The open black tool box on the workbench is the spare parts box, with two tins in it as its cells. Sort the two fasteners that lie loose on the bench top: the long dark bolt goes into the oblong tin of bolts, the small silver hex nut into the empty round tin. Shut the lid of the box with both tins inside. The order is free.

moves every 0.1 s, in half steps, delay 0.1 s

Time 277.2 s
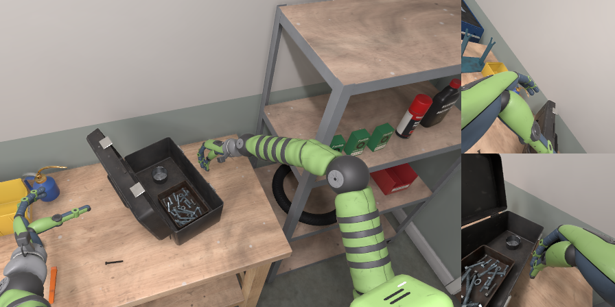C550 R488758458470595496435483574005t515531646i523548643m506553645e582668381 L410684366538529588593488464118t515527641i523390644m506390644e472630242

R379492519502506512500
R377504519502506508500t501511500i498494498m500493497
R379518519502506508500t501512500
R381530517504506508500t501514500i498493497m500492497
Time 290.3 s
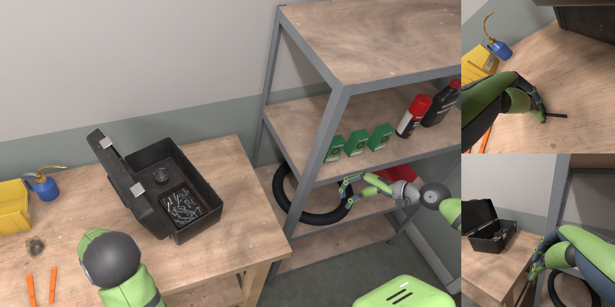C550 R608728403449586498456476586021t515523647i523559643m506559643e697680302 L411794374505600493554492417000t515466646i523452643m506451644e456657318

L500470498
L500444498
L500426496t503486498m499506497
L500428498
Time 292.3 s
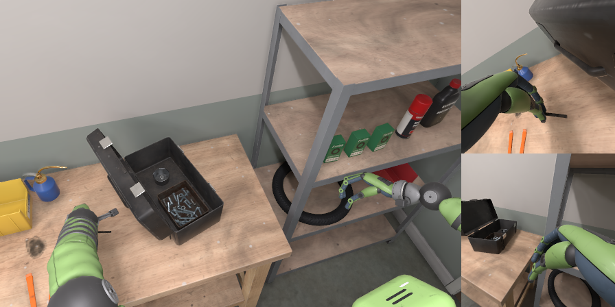C550 R608728403449586498456476586021t515523647i523559643m506559643e697680302 L407748383499600500560501420000t515464646i523451644m506453643e454640289

L486370537510492508500
L490370542510492508500
L496372546510492508500
L508376552510492508500
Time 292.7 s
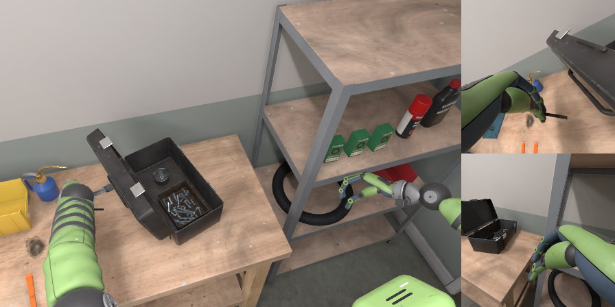C550 R608728403449586498456476586021t515523647i523559643m506559643e697680302 L405726391494600506564508423000t515464646i523451644m505453643e456638285

L518382559512492508500e525492513
L537394568510494510500
L551406576510494512500
L573430581508496512500
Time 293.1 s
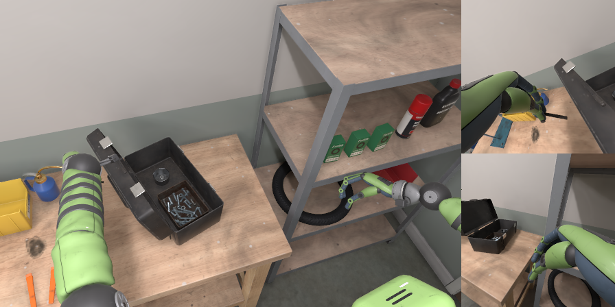C550 R608728403449586498456476586021t515523647i523559643m506559643e697680302 L409707403488599511566516427000t515464646i523451644m505453643e461637288

L587452582510496512500
L601488576508498512500
L607516568508498512500e558502554
L606548554504500510500
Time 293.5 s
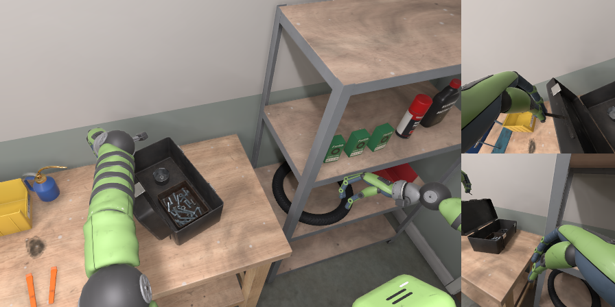C550 R608728403449586498456476586021t515523647i523559643m506559643e697680302 L425702418481597515566524429000t515464646i523451644m505453643e469637297

L602570542500504506500
L593588528498506504500
L587598520498506502500
L580606511498506502500t503487499i497510495
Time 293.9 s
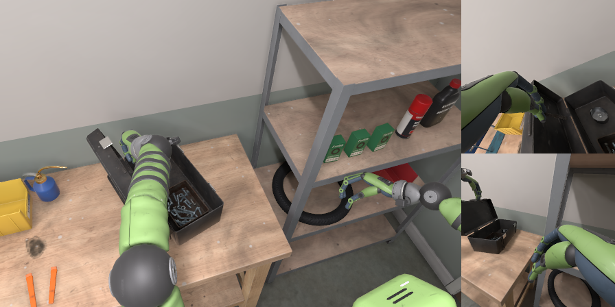C550 R608728403449586498456476586021t515523647i523559643m506559643e697680302 L442716425478596515563526427000t515464646i523451644m505453643e477639305

L578610507498506500500e548516546
L574612505498506500500e552520550
L572614503496506500500e556526552
L568616503496506502500e554532556
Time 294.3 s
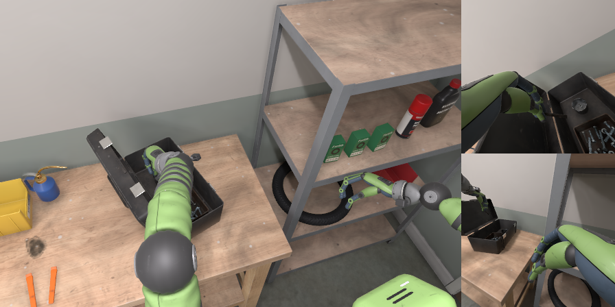C550 R608728403449586498456476586021t515523647i523559643m506559643e697680302 L455736427478597514561525424000t515464646i522451643m505453643e485642314

L564618505
L554620506498504502500
L544622508
L526624511
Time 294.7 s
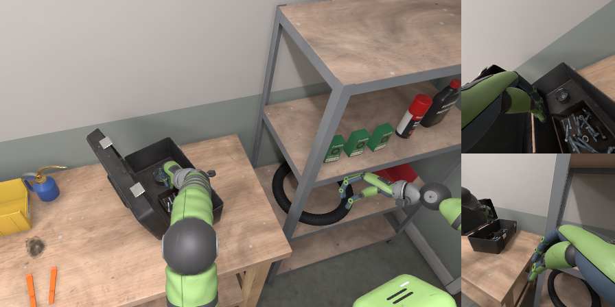C550 R608728403449586498456476586021t515523647i523559643m506559643e697680302 L465757428477597513558524422000t515464646i522451643m505453643e494650325

L510620512500502500500
L496600510
L494578506
L496556502
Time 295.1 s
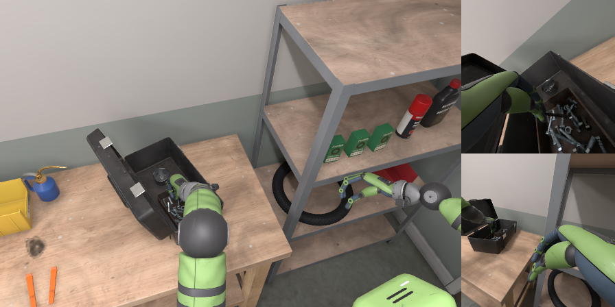C550 R608728403449586498456476586021t515523647i523559643m506559643e697680302 L467774430477597513558524422000t515464646i522451643m505453643e497658333

L498546500
L498540498
L498536498
L500524498
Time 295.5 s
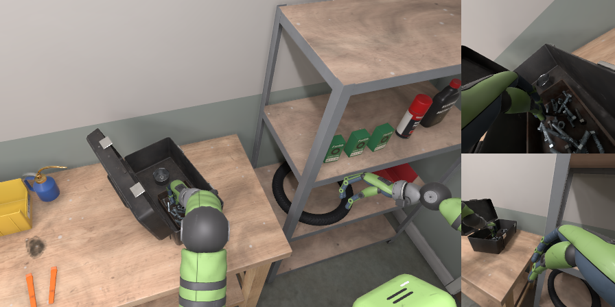C550 R608728403449586498456476586021t515523647i523559643m506559643e697680302 L466783431477597513558524422000t515464646i522451643m505453643e498663338

L500510498
Lt501487499
hold
hold
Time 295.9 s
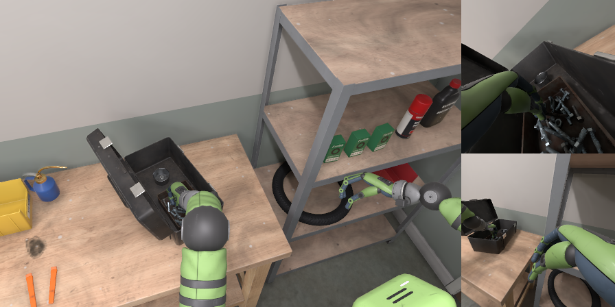C550 R608728403449586498456476586021t515523647i523559643m506559643e697680302 L466785431477597513558524422000t515464646i522451643m505453644e498665340

Lt501491499i499507497m500502499
Lt500497500i500502499m500501500
Lt500501500i500499500m500499500
Lt500501500i499498500
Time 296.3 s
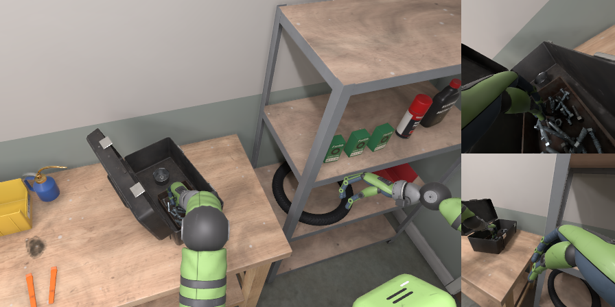C550 R608728403449586498456476586021t515523647i523559643m506559643e697680302 L466785431477597513558524422000t515465646i523450644m505452644e498665340

Lt500502501i499498500m500498500
Lt500503501i500498500m500497500
Lt500507501i500495500m500493500
Lt500510500i500491500m500489500
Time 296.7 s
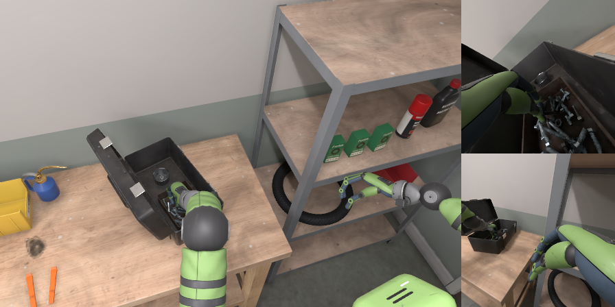C550 R608728403449586498456476586021t515523647i523559643m506559643e697680302 L466785431477597513558524422006t515468647i523447644m505448644e498665340

Li500494500m501492500
Lm501496500
hold
Lt500501500
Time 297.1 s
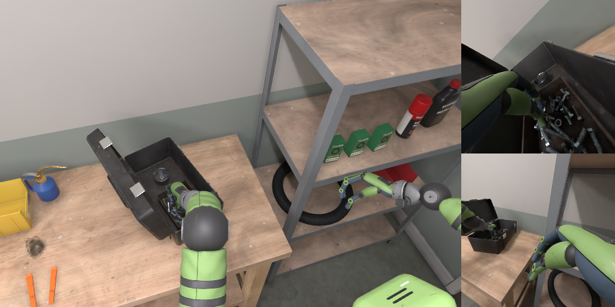C550 R608728403449586498456476586021t515523647i523559643m506559643e697680302 L466785431477597513558524422021t515476647i523441644m506441644e498665340

hold
hold
L498496498
L498482498
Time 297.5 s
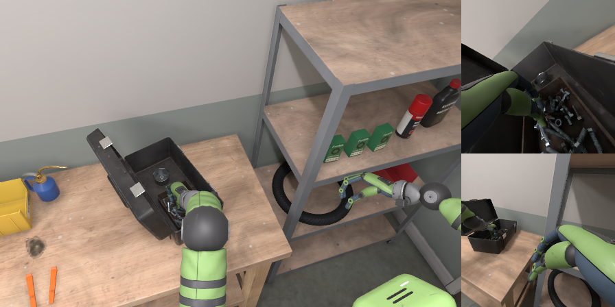C550 R608728403449586498456476586021t515523647i523559643m506559643e697680302 L466785431477597513558524422021t515477647i523441644m506441644e498665340

L498460496
L496428490
L495402482
L489386470
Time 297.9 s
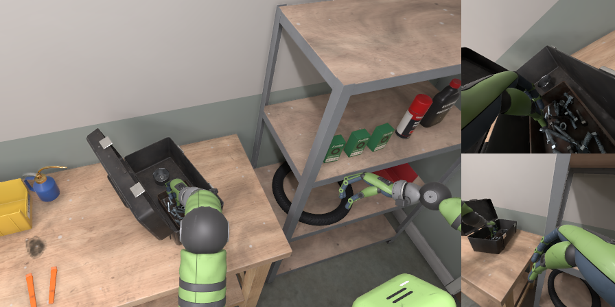C550 R608728403448586498456476586021t515523647i523559643m506559643e697680302 L466775430477596513558524422021t515477647i523441644m506441644e497659335

L488388459
L488408459e487440435
L491436468
L495466482
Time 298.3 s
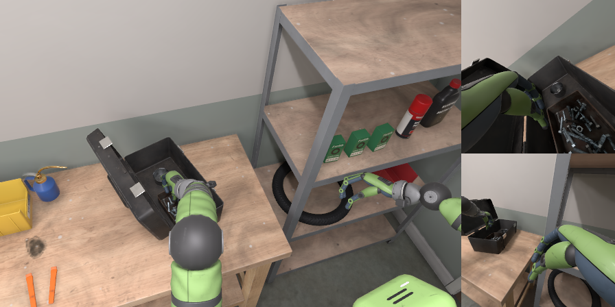C550 R608728403448586498456476586021t515523647i523559643m506559643e697680302 L464760424477596513558524422021t515477647i523441644m506441644e495650325

hold
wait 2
L500498496
L498494496t500504500i501497500m500497500
L494480496504494496500t500510500i501491500m500492500
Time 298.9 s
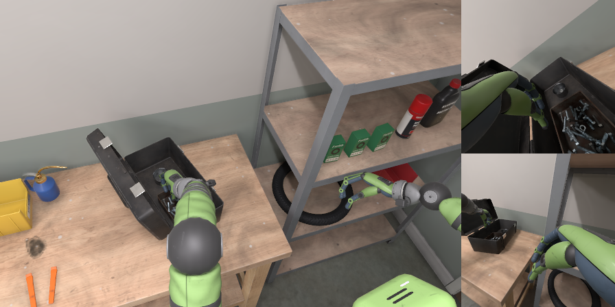C550 R608728403449586498456476586021t515523647i523559643m506559643e697680302 L464757423477597513558524422021t515477647i523441644m506441644e494647322

L488462498508488494500t500514499i500486500m500487500
L480432497514480491500t500517498i500484500m500484500
L474406497518472489500t500518498i500483500m500483500
L468386495523466485500t500518497i500483500m500482500
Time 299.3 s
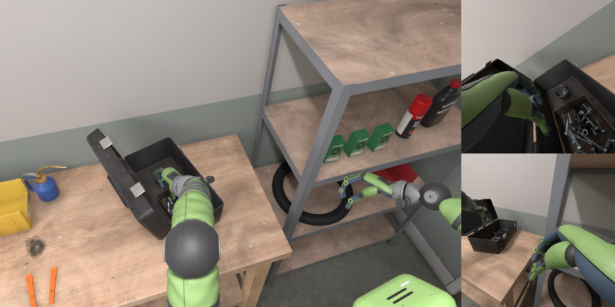C550 R608728403449586498456476586021t515523647i523559643m506559643e697680302 L463752423479597516563525426049t515490646i523427644m506427644e493645319

L466380493523464485500t500517499i500483500m500483500
L464382491525464485500t500513500i500488500m500488500
L462384488525464485500t500507499
L461390482525462483500e486476451
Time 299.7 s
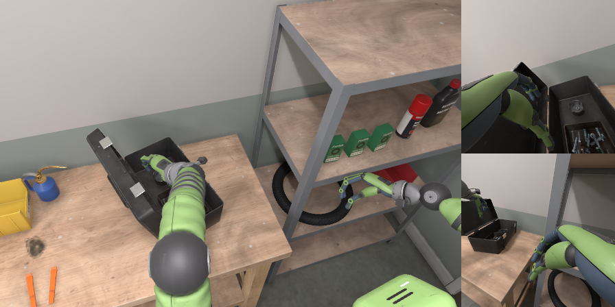C550 R608728403448586498456476586021t515523647i523559643m506559643e697680302 L457729423484595527580528448093t515512645i523405644m506405644e488638307

L461398476525462483500t500502498
L465418473523464483500
L469440473523464483500t501500500
L473460473523464483500
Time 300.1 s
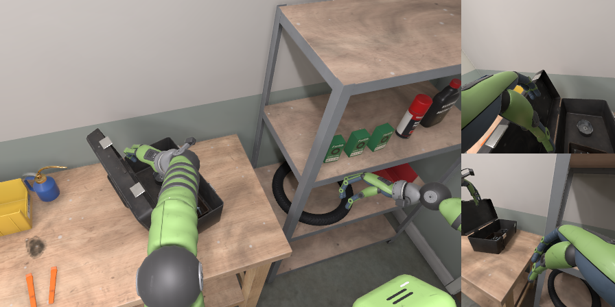C550 R608728403448586498456476586021t515523647i523559643m506559643e697680302 L451713420486592537592525471097t515515643i523404644m506404644e485635300

L477474473523462483500
L479482469523464483500t500501498
L477488465523464481500
L476496461523464481500t500501499
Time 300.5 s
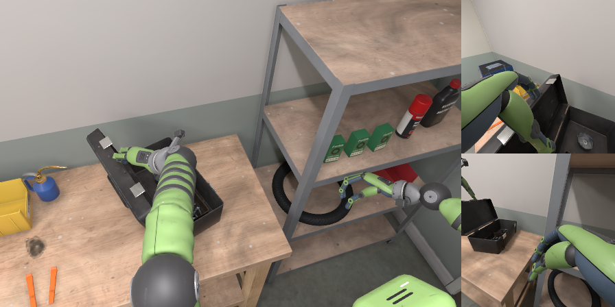C550 R608728403448586498456476586021t515523647i523559643m506559643e697680302 L447708416486587547598518495096t515514643i523404644m506404644e485633296

L474500459523462481500
L472504459523462481500
L471506463523464481500
L471508467521464481500
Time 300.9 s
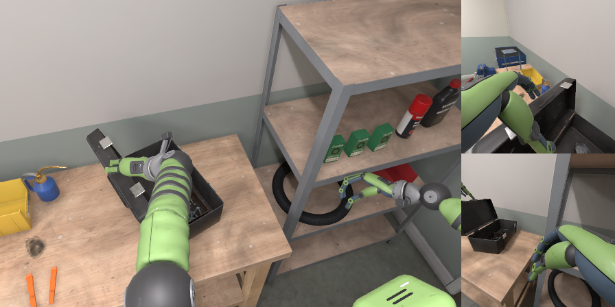C550 R608728403448586498456476586021t515523647i523559643m506559643e697680302 L443708410485582556598505519096t515515643i523404644m506404644e483632293

L473508471521464481500
L475508477519462481500e504500502
L477508481519462479500e504500506
L477508485517464479500
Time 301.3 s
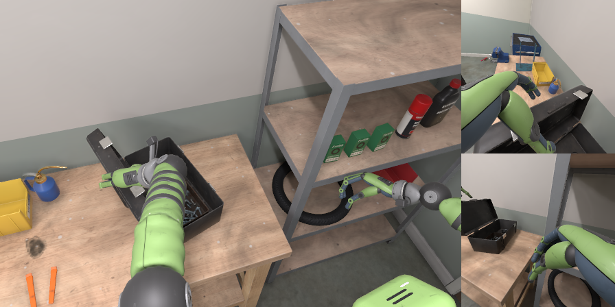C550 R608728403449586498456476586021t515523647i523559643m506559643e697680302 L438709406481576562591490540096t515515643i523404644m506404644e483632292

L477508487517466481500
L478506489515472485500
L484504493510480488500
L490502496506488492500
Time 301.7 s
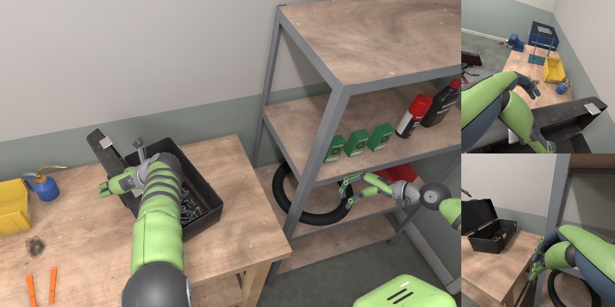C550 R608728403449586498456476586021t515523647i523559643m506559643e697680302 L435710404477573565581477554096t515515643i523404644m506404644e483632293

hold
hold
hold
L502512498
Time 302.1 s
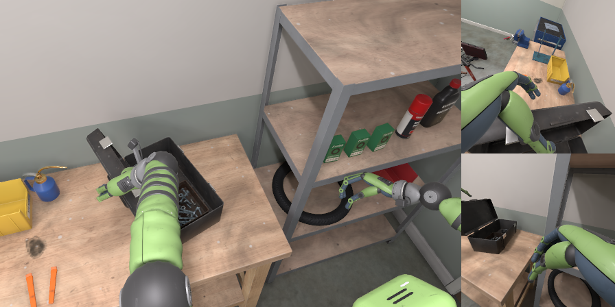C550 R608728403449586498456476586021t515523647i523559643m506559643e697680302 L434711404476572565577473558096t515515643i523404644m506404644e482633294

L504528500
L508544504
L510548506498502502500
L514540509496502506500
